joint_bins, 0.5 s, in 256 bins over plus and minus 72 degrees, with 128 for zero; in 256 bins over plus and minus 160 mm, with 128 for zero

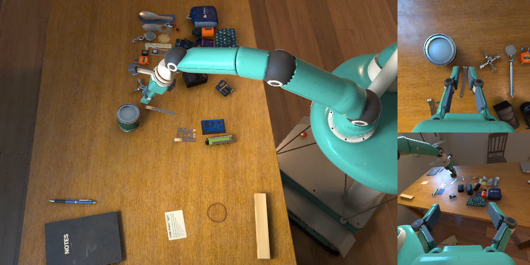R joints 0 5 129 79 45 57, 450 -53 284, 41 86 -31, 87 -47 -14, 96. L joints 28 43 62 153 -43 18, 620 549 88, 35 23 -91, 57 -82 1, 20. Torso joints 444. Camera 49 1058 1239, 27 -40 -88, -76 -65 6

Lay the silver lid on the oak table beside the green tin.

128 128 128 128 128 128 255 135 142 93 134 117 118 36 128
